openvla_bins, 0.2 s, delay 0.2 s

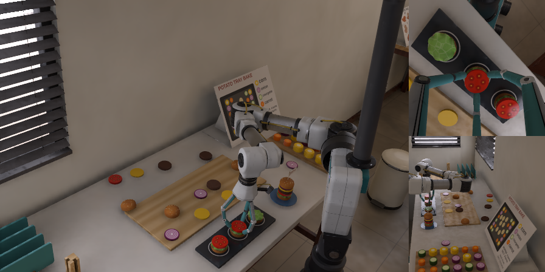R 123 317 1494, -9 83 54, -47 44 -76, 51, tips 0 -32 199, 28 16 199, -28 15 199. Base. Camera 1113, 9 -84 -54

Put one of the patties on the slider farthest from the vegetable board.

128 128 128 128 128 128 90 128 124 128 131 130 128 125 130 128 128 128 128
